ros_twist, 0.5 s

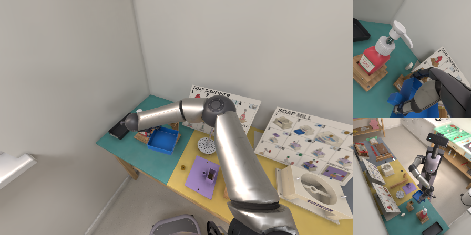R 531 23 179, 0 -1 -100, 77 -64 0, 69, tips 14 0 105, 20 79 105, 5 82 105, -9 36 47. Base. Head -12 46. Camera 131 -17 682, 68 -14 -72, -20 -98 0

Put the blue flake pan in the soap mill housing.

twist: {linear: {x: -0.031, y: -0.099, z: 0.204}, angular: {x: -0.03, y: 0.02, z: 0.66}}
gripper: {position: 0.054}
thumb: {thumb_x: 0.000, thumb_y: 0.000, thumb_z: 0.000}
index: {index_x: 0.000, index_y: 0.000, index_z: 0.000}
middle: {middle_x: 0.000, middle_y: 0.000, middle_z: 0.000}
ring: {ring_x: 0.000, ring_y: 0.000, ring_z: 0.000}
cmd_vel: {linear: {x: 0.000, y: 0.000}, angular: {z: 0.000}}
head: {pan: 0.00, tilt: 0.00}
